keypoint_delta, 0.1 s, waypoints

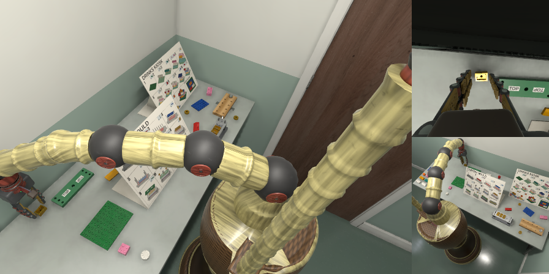R -556 946 405, 1 100 0, 32 0 95, 47. Base. Camera 993, 8 75 65, 99 -11 0

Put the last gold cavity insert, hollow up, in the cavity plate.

R501500500499500500499501500 B500501500
